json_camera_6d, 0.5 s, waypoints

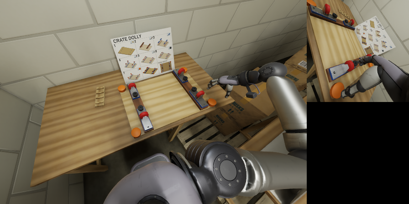R 338 -56 545, 1 54 84, -74 -57 37, 81, tips 12 -9 104, 20 86 105, 6 88 105, -8 34 56. Base. Head -23 57. Camera 591, 0 -54 -84
{"arm": {"position": [0.338, -0.056, 0.545], "rotation": [-0.677, 0.622, -0.395, -0.736, -0.566, 0.371], "gripper": 0.081, "thumb": [0.012, -0.009, 0.104], "index": [0.020, 0.086, 0.105], "middle": [0.006, 0.088, 0.105], "ring": [-0.008, 0.034, 0.056]}, "base": [0.000, 0.000, 0.000], "head": [-0.398, 0.999]}

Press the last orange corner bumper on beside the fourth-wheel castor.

{"arm": {"position": [0.307, -0.059, 0.512], "rotation": [-0.677, 0.620, -0.398, -0.736, -0.566, 0.370], "gripper": 0.081, "thumb": [0.012, -0.011, 0.104], "index": [0.020, 0.090, 0.105], "middle": [0.006, 0.090, 0.105], "ring": [-0.008, 0.034, 0.056]}, "base": [0.000, 0.000, 0.000], "head": [-0.399, 0.999]}
